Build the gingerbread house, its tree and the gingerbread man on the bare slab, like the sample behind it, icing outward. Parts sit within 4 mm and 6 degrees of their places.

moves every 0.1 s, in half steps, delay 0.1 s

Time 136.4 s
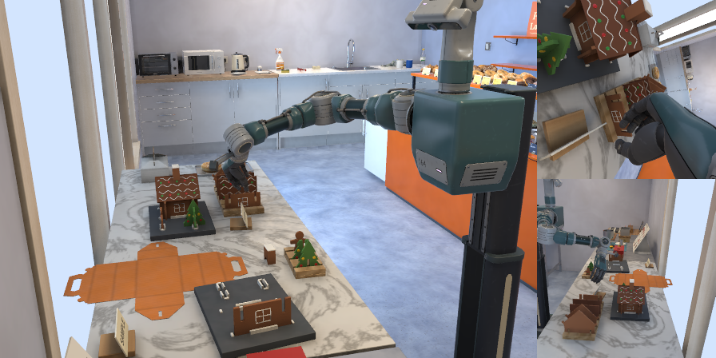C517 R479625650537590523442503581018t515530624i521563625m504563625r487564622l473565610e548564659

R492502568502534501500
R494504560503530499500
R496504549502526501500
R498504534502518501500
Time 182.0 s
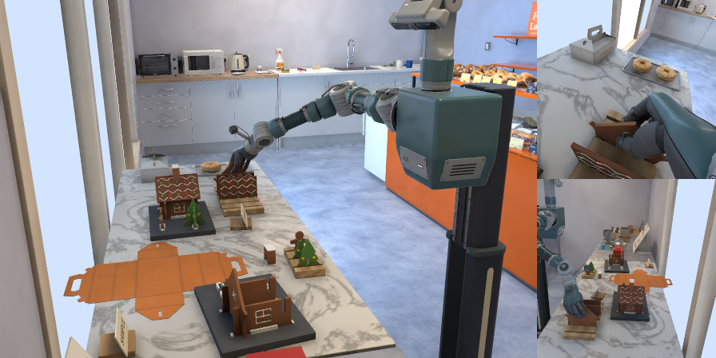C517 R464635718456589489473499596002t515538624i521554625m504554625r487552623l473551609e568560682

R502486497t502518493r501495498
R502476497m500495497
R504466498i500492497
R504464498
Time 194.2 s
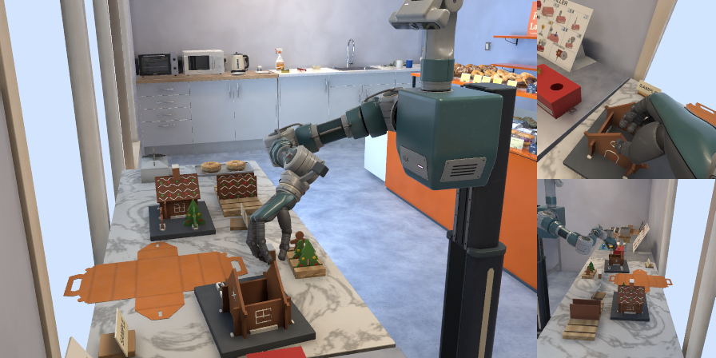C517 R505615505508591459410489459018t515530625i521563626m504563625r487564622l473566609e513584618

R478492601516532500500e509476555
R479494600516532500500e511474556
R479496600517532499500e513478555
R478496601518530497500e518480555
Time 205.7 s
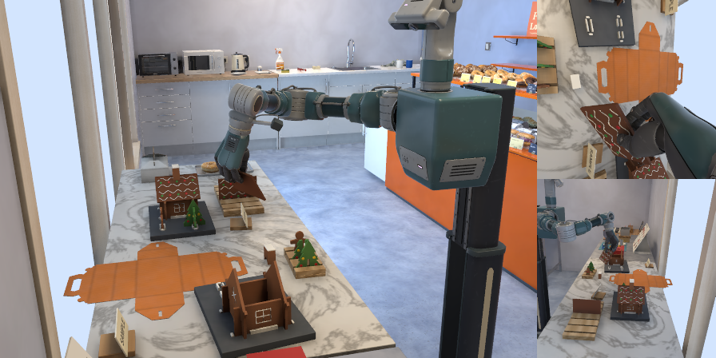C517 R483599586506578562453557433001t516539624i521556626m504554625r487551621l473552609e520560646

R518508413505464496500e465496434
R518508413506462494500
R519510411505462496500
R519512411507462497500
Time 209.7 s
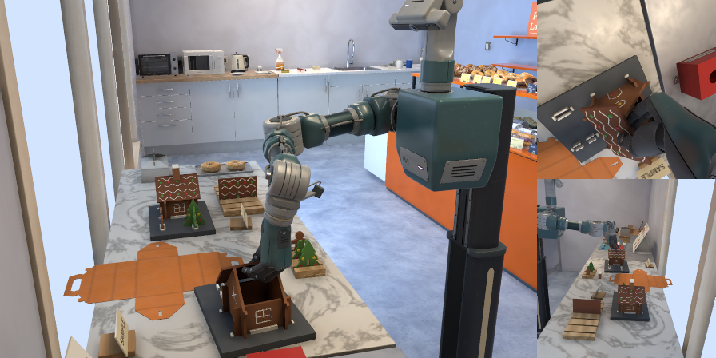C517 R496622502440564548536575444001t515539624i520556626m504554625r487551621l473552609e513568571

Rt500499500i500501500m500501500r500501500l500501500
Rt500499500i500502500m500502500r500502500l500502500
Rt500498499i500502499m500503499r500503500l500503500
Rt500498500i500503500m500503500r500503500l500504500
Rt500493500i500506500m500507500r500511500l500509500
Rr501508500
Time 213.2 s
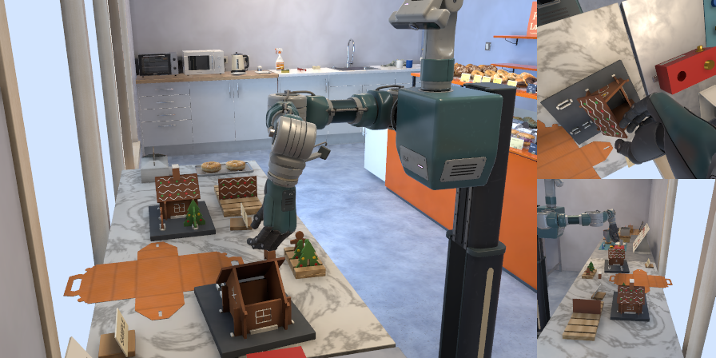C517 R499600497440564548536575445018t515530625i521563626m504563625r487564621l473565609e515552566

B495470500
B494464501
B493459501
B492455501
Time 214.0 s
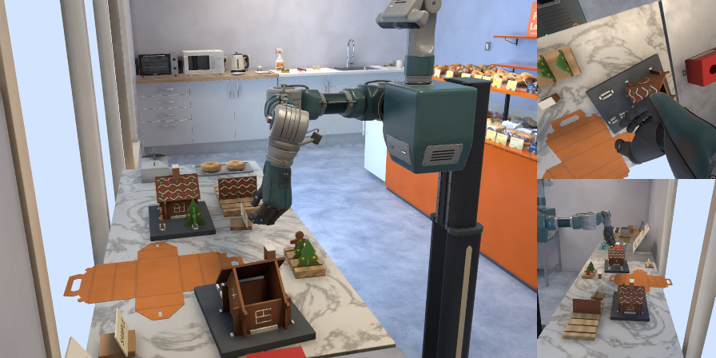C517 R497600535440564548536575445018t515530625i521563626m504563625r487564621l473565609e513552605

B489438500
B489437501
B489436501
B488437501
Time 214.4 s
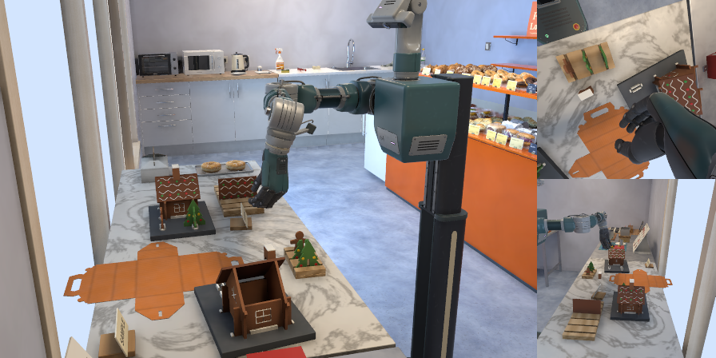C517 R496600559440564548536575445018t515530625i521563626m504563625r487564621l473565609e512552626

B488438501
B489439501
B490441501
B490444500
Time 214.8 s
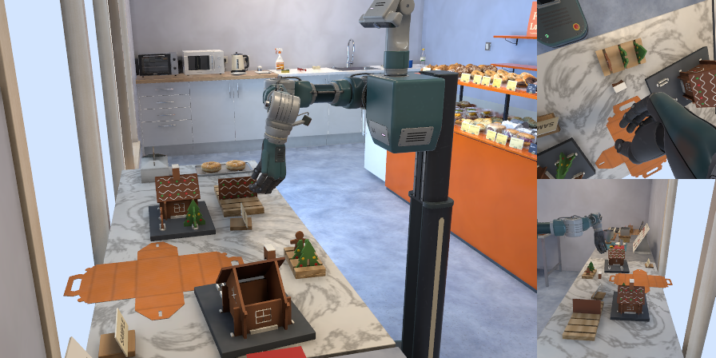C517 R495600590439564547536575445018t515530625i521563626m504563625r487564621l473565609e511552659

B491448500
B491452501
R504500498 B492457501
B493462501
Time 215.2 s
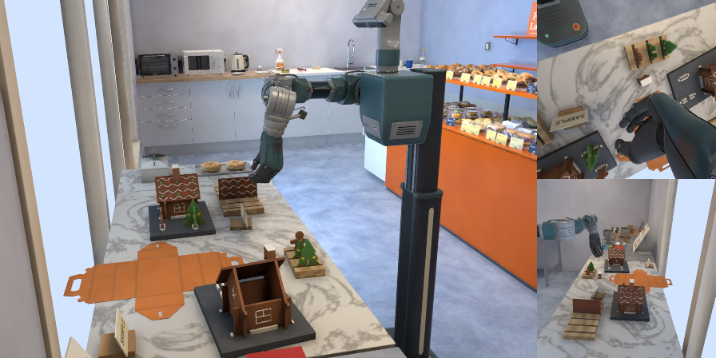C517 R495600609439564547536575445018t515530625i521563626m504563625r487564621l473565609e510552676

B495468500
B496474500
B496480500
B497487500
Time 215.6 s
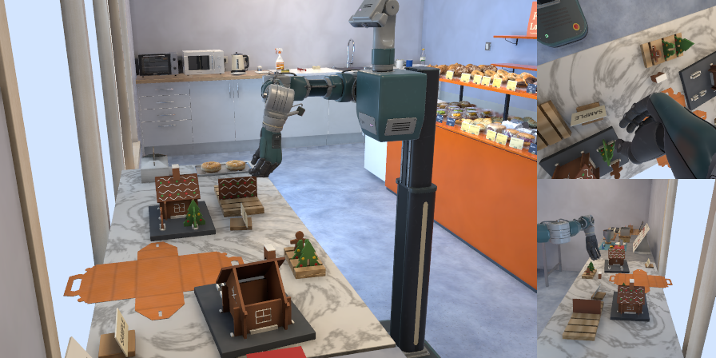C517 R494600623439564547536575445018t515530625i521563626m504563625r487564621l473565609e510552692

B499493500
hold
hold
hold
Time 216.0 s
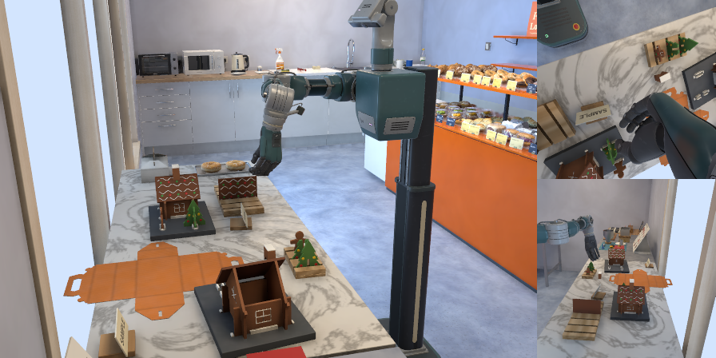C517 R494601624439564547536575445018t515530625i521563626m504563625r487564621l473565609e509552694

hold
hold
hold
hold
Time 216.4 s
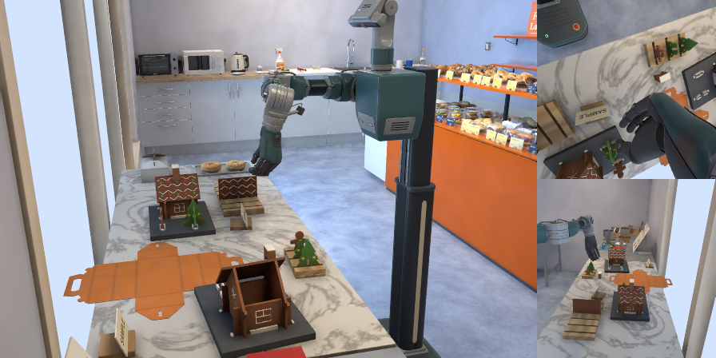C517 R494600624439564547536575445018t515530625i521563626m504563625r487564621l473565609e509552694

R501498503
R495492509496500502500
R486486519491500504500
R474486538485498505500
R464488555481498507500
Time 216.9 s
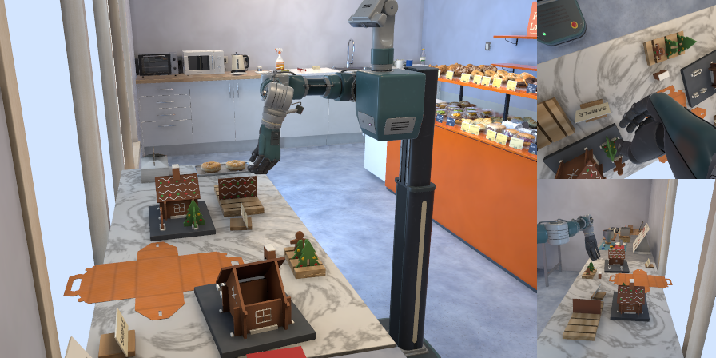C517 R492599626438564545535574443018t515530625i521563626m504563625r487564621l473565609e508552697

R456492572475498510500
R456496581469498512500
R461498587467498513500
R468500588467498513500
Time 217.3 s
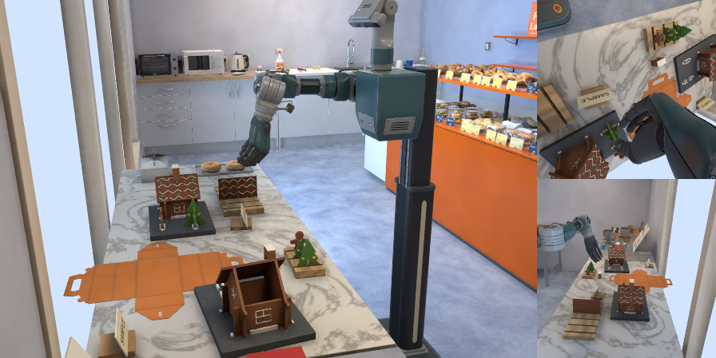C517 R482597642432567530531563429018t515530625i521563626m504563625r487564621l473565609e501555728

R478506587467498513500
R485510587467498513500e523528640
R494510587468498514500
R503512588469498512500
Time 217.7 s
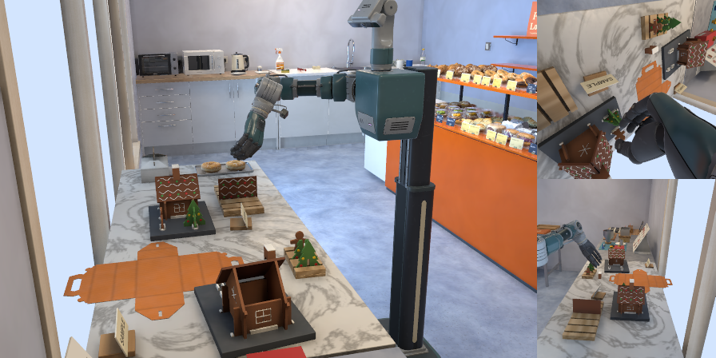C517 R477598658426566514527548417018t515530625i521563626m504563625r487564621l473565609e504560751

R512518589468498511500
R518522590468498511500
R528528592467498513500
R535534589468498511500
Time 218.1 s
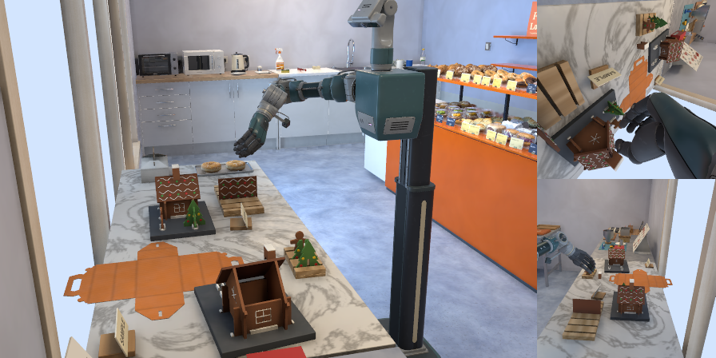C517 R479602679420560495525526407018t515530625i521563626m504563625r487564621l473565609e524569787

R539540582470498510500
R537544569476498509500
R533548550482498506500
R524546533488500504500
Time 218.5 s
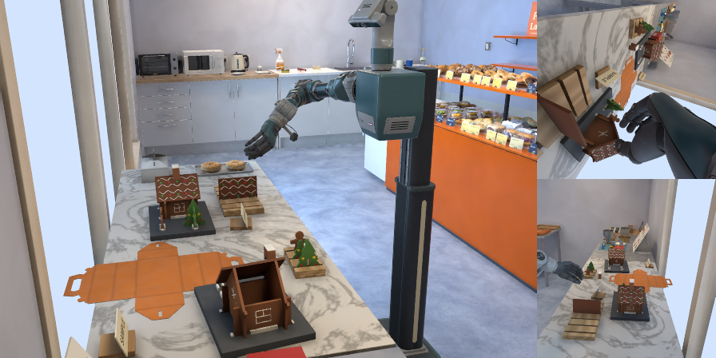C517 R486609694416552484525510404018t515530625i521563626m504563625r487564621l473565609e542570802

R513538517493500503500
R506528506
R503516499
hold
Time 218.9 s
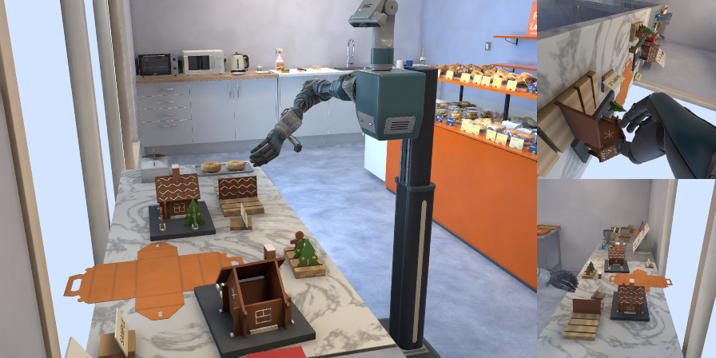C517 R489618699415549480525505403018t515530625i521563626m504563625r487564621l473565609e550571806

hold
hold
hold
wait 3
R501512494
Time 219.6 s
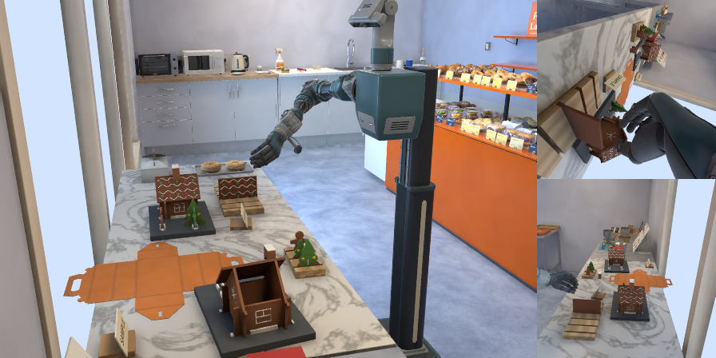C517 R489618699415549480525505403018t515530625i521563626m504563625r487564621l473565609e550571806

R500524493
R499536495
R500542496
R502544497
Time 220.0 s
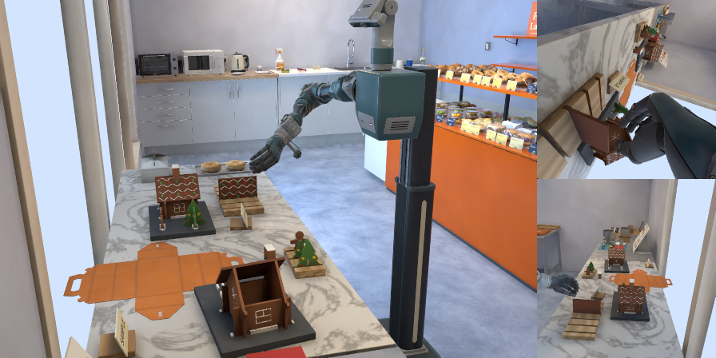C517 R488624698415549481525505403018t515530625i521563626m504563625r487564621l473565609e549574805

R503546499
R504544498
R504542498
R504534498
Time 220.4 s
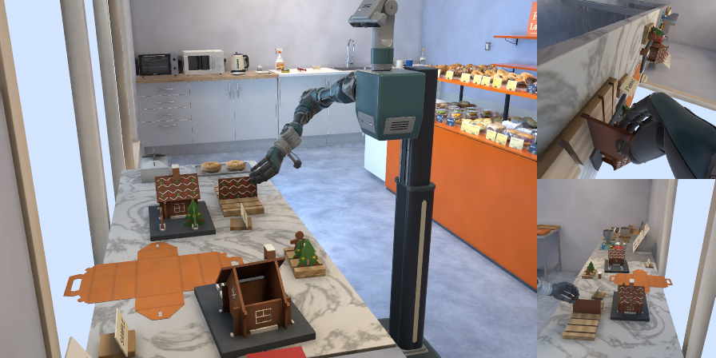C517 R488634698415549481525505403018t515530625i521563626m504563625r487564621l473565609e549580803

R503524499
R503512499
R501504498
hold
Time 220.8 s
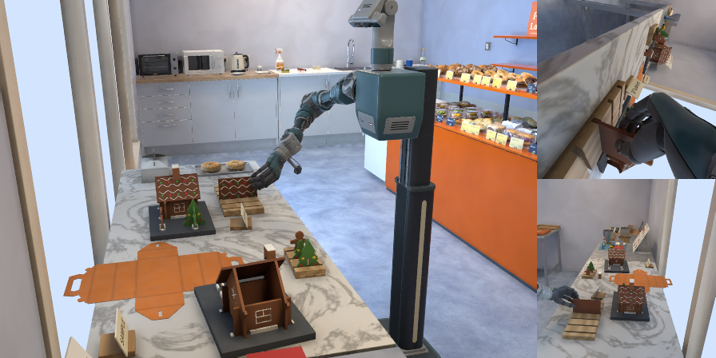C517 R488639698415549481525505403018t515530625i521563626m504563625r487564621l473565609e550584802

Rt500504500i500496500m500497500r500498500l500498500
Rt500507500i500494500m500495500r500496500l500495500
Ri500494500r500496500
Rt500506500i500493500m500495500r500495500l500495500
Rt500505500i500494500m500495500r500495500l500495500
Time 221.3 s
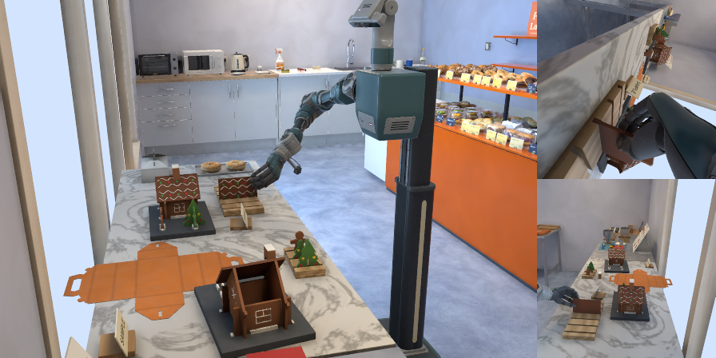C517 R488639698415549481525505403008t515536625i521558626m504559625r487560621l473561609e550584802

Rt500506500i500493500m500495500r500495500l500495500
Rt500501499i500499499m500495500r500495500l500495500
Rt500508497i499494498m500499499r500492500l500493500
Rt501516494i499491496m500498498
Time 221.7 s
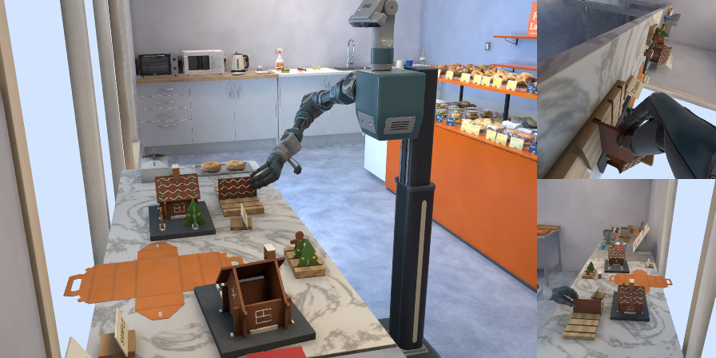C517 R488639698415549481525505403003t515537626i522555627m504555626r487555621l473556609e550584802

Rt502524491i499488495m500497497r501496499
R504496498t502525490i499488495r501496498
R504486498
R502476497t502523491
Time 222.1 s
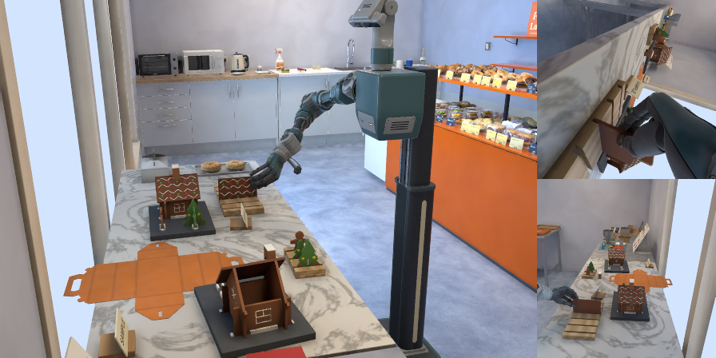C517 R488638698415549481525505403001t515538625i521554626m504554625r487552622l473550609e550583803

R501468498
R501466498
R501470498
R501476498
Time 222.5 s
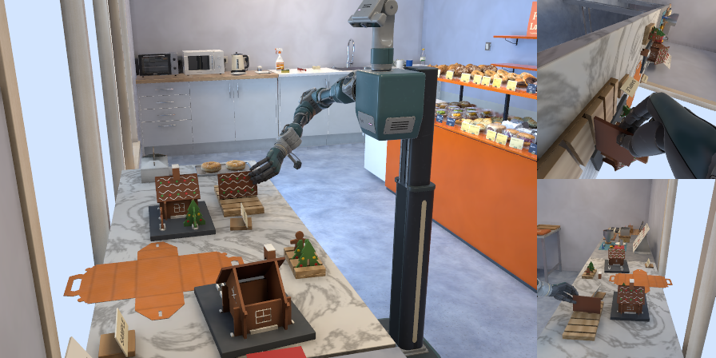C517 R488633698415549481525505403001t516539625i521555626m504554625r487551622l473550609e549580803

R503486499t501522491i499486495
R503494499
hold
hold
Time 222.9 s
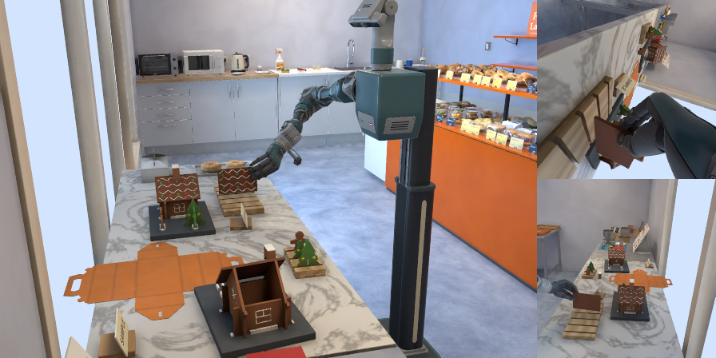C517 R488630698415549480525505403001t516539625i522555626m504554625r487551622l473550609e549578804

R501482498
R501464498
R502442497
R504428498
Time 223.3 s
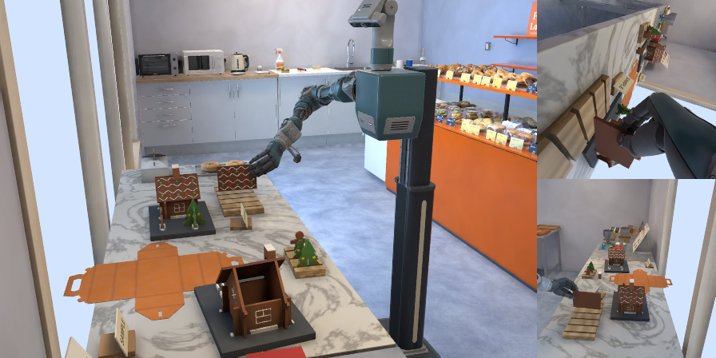C517 R488626698415549481525505403001t516539625i522555627m504554625r487551622l473550609e549576804

R503426499500502500500t500522491m500497499r501495498
R501434498
R501450498
R502466497
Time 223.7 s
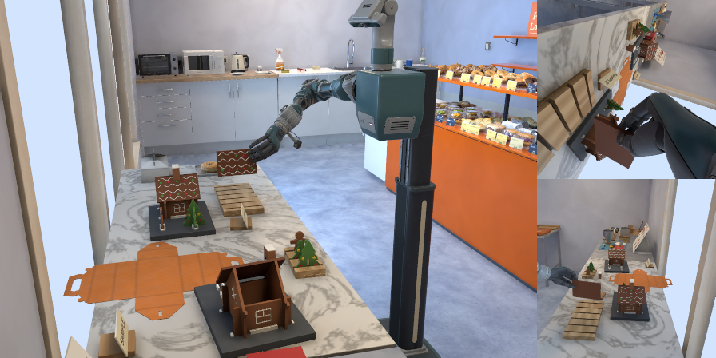C517 R488612698415550481524505403001t516539625i522555627m504554625r487551622l473550609e549569806

R501482498499500502500
hold
hold
hold
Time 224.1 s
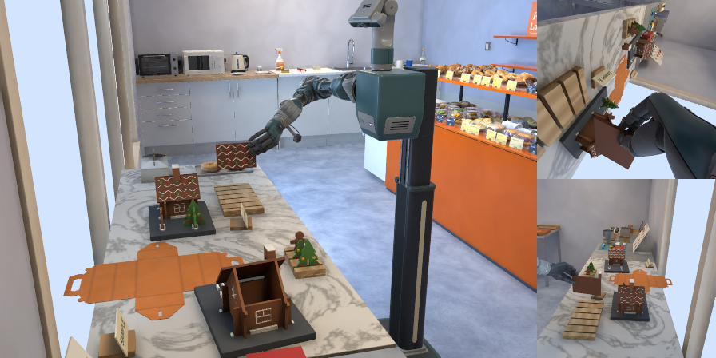C517 R488607698415549481524504403001t516539625i522555627m504554625r487551622l473550609e549568806

B500502500
B500507500
Ri498485494r501494497 B500513500
R504498493 B500521500
B500528500
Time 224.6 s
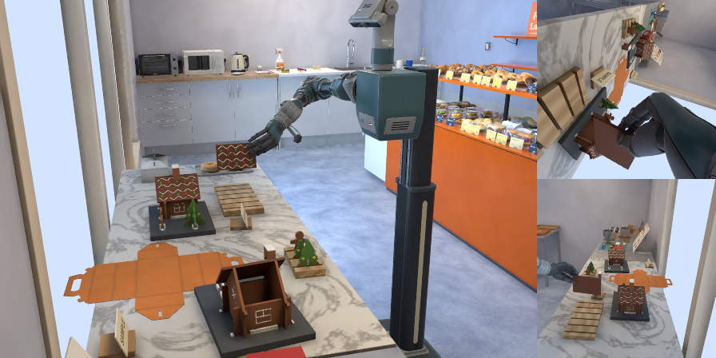C517 R488607696415549481524504403001t516539625i522555627m504554625r487551622l473550609e549568804

B500535501
B499541501
B499547500
Rt499522492m500498500 B499552500
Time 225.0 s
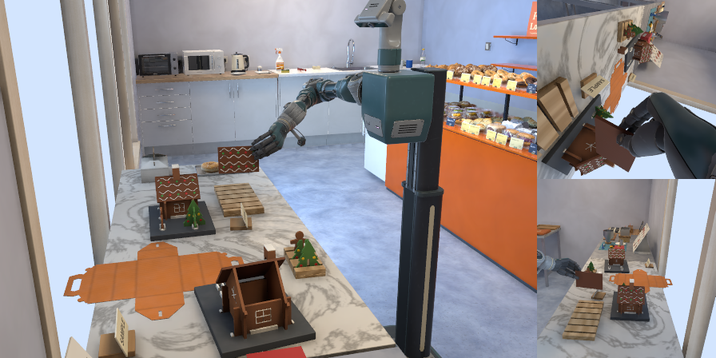C517 R492607679415549481525504403001t516539625i521555627m504554625r487550621l473550609e554568785

B500557500
B500561501
B500565501
B499568501
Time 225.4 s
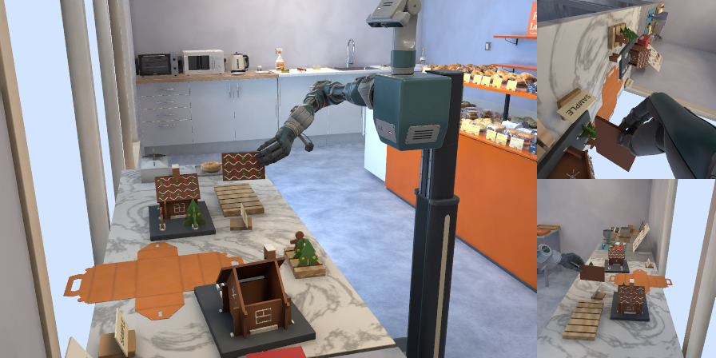C517 R498607654415549481525504403001t516539625i521556627m504554626r487550621l473550609e559568759

B499570500
B499572500
B499573501
Rt498522491m501498499 B499574501
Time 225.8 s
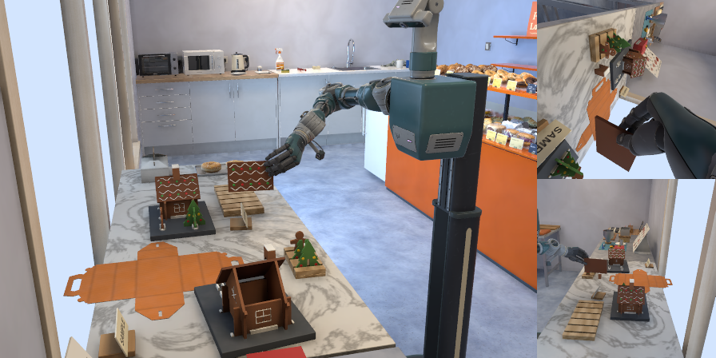C517 R505607625415549480525504403001t516539625i521556627m504554626r487550621l473550609e567568730

B499573501
B500572500
B500570501
B499568501
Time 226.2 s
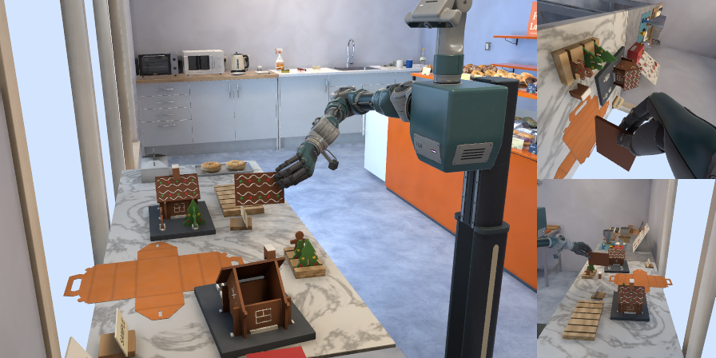C517 R512607598415549480525504403001t515539625i521556627m504554626r487550622l473550609e572568707

B499565501
B499562500
B500557500
B499552500
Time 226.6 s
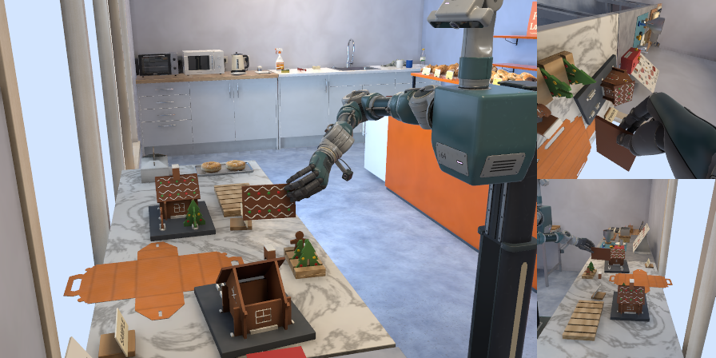C517 R519607567415549480525504403001t515539625i521556627m504554626r487550622l473550609e580568673

B500547501
B500541501
B500535500
B499528500
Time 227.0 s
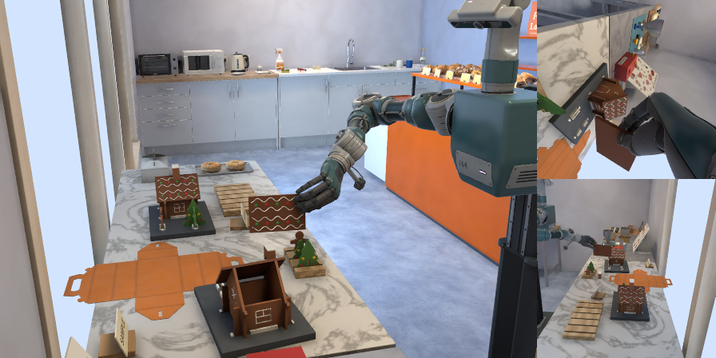C517 R524607548415549480525504403001t515539625i521556627m504554626r487550622l473550609e585567656

B500521500
B500514500
B500507500
hold
